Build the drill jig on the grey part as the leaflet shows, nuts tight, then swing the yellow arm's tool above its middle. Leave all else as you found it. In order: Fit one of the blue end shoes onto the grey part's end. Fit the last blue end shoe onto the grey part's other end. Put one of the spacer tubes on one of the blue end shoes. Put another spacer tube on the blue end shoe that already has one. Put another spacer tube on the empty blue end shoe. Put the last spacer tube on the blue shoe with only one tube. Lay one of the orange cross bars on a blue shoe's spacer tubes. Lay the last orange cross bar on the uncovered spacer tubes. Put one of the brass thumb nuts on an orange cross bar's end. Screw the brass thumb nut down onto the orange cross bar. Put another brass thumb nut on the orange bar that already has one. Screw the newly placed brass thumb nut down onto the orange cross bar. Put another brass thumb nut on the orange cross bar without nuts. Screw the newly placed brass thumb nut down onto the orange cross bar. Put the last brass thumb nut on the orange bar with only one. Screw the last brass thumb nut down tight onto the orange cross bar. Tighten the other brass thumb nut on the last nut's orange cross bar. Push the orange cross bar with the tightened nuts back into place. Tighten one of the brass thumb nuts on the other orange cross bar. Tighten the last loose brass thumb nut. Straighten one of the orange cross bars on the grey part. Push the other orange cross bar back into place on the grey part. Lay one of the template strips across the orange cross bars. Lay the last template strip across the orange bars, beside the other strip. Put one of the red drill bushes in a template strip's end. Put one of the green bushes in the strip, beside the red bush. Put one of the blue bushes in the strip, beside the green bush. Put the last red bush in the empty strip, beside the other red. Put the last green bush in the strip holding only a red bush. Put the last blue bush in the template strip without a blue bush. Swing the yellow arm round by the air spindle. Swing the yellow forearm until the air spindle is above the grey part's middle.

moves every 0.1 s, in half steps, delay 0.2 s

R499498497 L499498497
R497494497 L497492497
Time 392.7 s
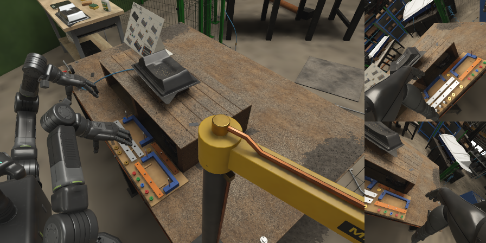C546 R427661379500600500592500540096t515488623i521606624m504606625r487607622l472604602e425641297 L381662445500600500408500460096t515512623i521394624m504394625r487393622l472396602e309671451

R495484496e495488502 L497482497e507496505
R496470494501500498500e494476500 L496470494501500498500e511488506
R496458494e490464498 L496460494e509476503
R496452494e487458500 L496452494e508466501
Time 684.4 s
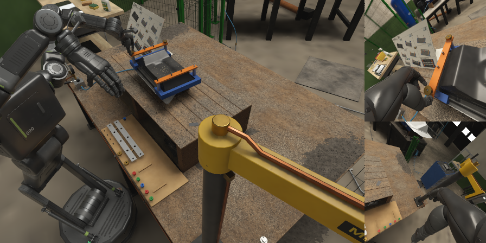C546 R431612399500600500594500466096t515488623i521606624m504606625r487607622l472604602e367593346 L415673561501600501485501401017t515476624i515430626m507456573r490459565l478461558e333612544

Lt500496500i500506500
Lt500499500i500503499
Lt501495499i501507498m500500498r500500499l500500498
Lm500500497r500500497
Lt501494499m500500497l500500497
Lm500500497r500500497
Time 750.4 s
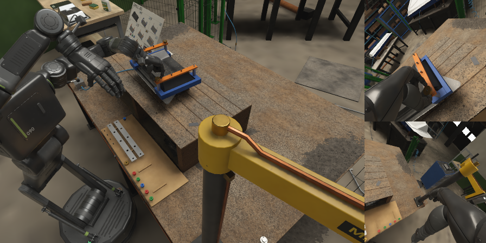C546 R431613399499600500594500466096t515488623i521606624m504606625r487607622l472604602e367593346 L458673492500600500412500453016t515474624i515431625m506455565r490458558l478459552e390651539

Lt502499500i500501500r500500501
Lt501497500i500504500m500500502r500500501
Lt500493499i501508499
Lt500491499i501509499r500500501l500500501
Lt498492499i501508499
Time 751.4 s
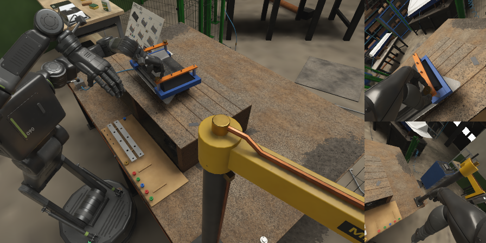C546 R431613399499600500594500466096t515488623i521606624m504606625r487607622l472604602e367593346 L458673492500600500412500453011t513471624i518435625m506456569r490458561l479460555e390651539

Lt495490499i505510498
L499496497t496489499i503510498
Lt498490499i501510498
Lt496497500i502503500
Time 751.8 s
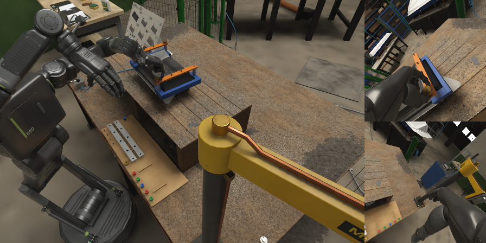C546 R431613399499600500594500466096t515488623i521606624m504606625r487607622l472604602e367593346 L458673493500600500412500453005t504467624i526439625m506456569r490458562l479460555e391651539

Lt496500500i504499500
Lt496502500i504498500
Lt500504500i500495500
Lt508507500i493493500
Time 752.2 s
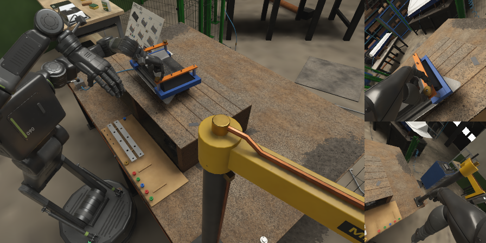C546 R431613399499600500594500466096t515488623i521606624m504606625r487607622l472604602e367593346 L458673492500600500412500453004t498466624i531439625m506456569r490458562l479460555e391652539

Lt514508500i486492500
Lt515506500i486495500
Lt510501499i491500499
Lt505495499i497505499
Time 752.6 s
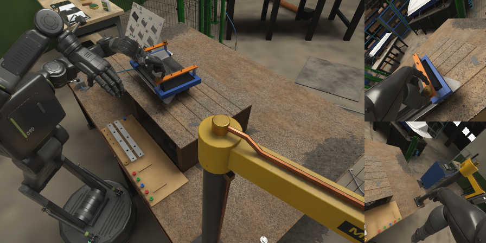C546 R431613399499600500594500466096t515488623i521606624m504606625r487607622l472604602e367593346 L458673492500600500412500453016t512474625i518431626m506456569r490458562l479460555e391651539

Lt501492499i500509499
Lt499492499i501509499
Lm500500501
Lt497493499i502507499
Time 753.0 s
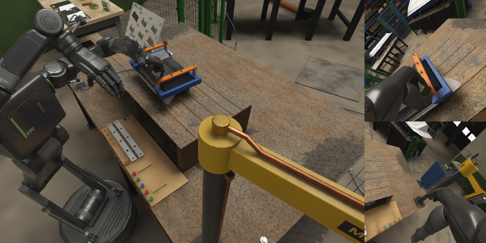C546 R431613399499600500594500466096t515488623i521606624m504606625r487607622l472604602e367593346 L458673492500600500412500453011t515471624i515435625m506456569r490458562l479460555e391651539

Lt496493498i504507498
Lt494492498i505507498
Lt494491498i506508498
Lt494490499i505509499
Lt496489499i504510499
